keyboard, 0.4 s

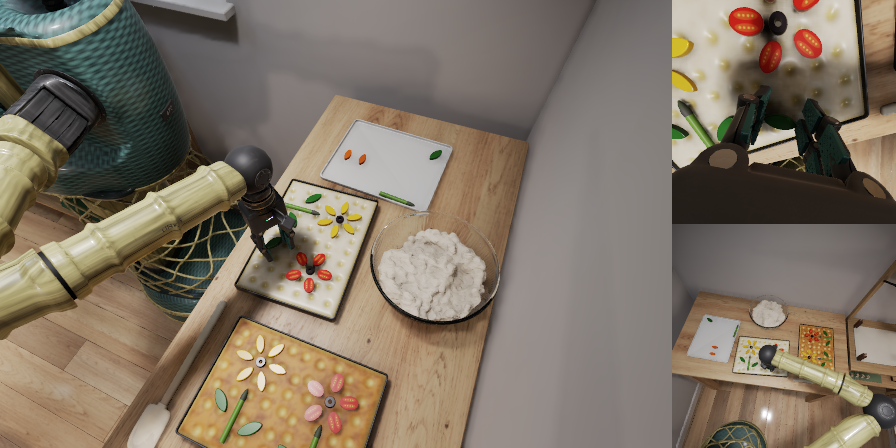R -164 747 454, 5 100 -8, -83 0 -56, 44. Camera 802, -3 83 56, 100 4 0

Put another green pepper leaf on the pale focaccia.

> a1 f9 x1
